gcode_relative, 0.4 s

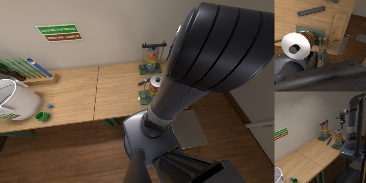R 265 -224 1076, 0 -1 -100, 21 -98 0, 19. Base. Head -23 61. Camera 1 127 1555, 45 -19 -87, -38 -92 0

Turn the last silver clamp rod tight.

G91 G1 X-0.4 Y0.0 Z-0.2 A0.5 B-0.2 C-51.2 S8.7
